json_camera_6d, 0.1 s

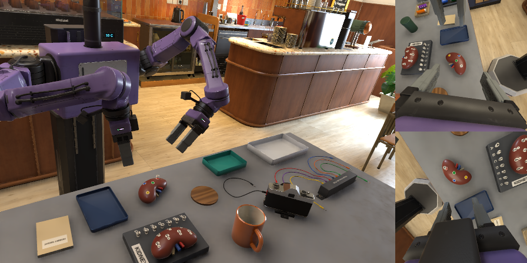R -200 68 769, 6 88 47, 32 43 -84, 51. L -69 38 874, -64 76 -10, -39 -21 89, 94. Camera 576, 13 -89 -45
{"right": {"position": [-0.200, 0.068, 0.769], "rotation": [0.944, -0.203, 0.260, 0.325, 0.430, -0.843], "gripper": 0.051}, "left": {"position": [-0.069, 0.038, 0.874], "rotation": [-0.663, -0.610, -0.435, -0.394, -0.209, 0.895], "gripper": 0.094}}

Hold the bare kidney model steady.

{"right": {"position": [-0.179, 0.075, 0.793], "rotation": [0.871, -0.303, 0.387, 0.485, 0.393, -0.782], "gripper": 0.047}, "left": {"position": [-0.081, 0.059, 0.877], "rotation": [-0.534, -0.632, -0.561, -0.561, -0.232, 0.795], "gripper": 0.094}}
